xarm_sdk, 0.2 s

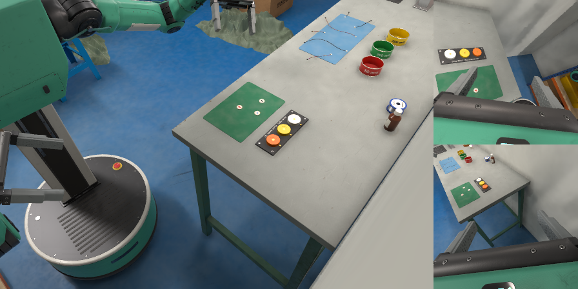R 529 -22 1125, 37 79 -49, 91 -41 4, 110. L 390 562 1088, 64 -50 -59, -38 -87 31, 100. Camera 970 -21 1579, -48 41 -78, 68 74 -3
right.set_servo_cartesian([529.2, -22.2, 1124.7, 175.4, -60.3, 70.1])
right.set_gripper_position(850)
left.set_servo_cartesian([389.9, 561.7, 1088.5, 151.9, -48.2, -2.1])
left.set_gripper_position(770)

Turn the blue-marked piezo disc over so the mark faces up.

right.set_servo_cartesian([529.2, -22.6, 1124.8, 175.3, -60.3, 70.1])
left.set_servo_cartesian([400.6, 565.3, 1063.8, 154.5, -45.2, -1.1])
left.set_gripper_position(461)
